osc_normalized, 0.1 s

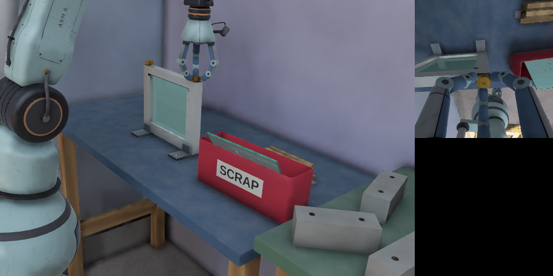R 404 153 242, 0 0 -100, -34 -94 0, 28, tips 0 -22 146, 19 11 146, -19 11 146. Base. Camera -85 -907 512, 42 83 -36, 90 -43 5

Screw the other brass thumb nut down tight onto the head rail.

[0.000, 0.000, 0.000, -0.003, -0.002, 0.364, 0.55, 0.000, -0.014, -0.001, 0.000, 0.000, 0.000, -0.008, 0.002, -0.001, 0.000, 0.000, 0.000]
